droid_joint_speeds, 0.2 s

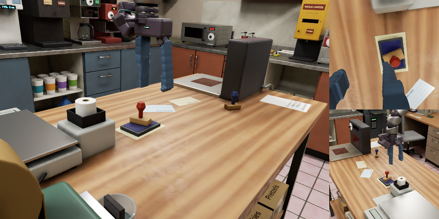R joints 39 22 -6 11 5 23 75, 591 -338 161, -1 0 -100, 97 -25 -1, 70. Torso joints 369. Camera 267 313 361, 34 -87 -36, -92 -39 7

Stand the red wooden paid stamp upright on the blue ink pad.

done
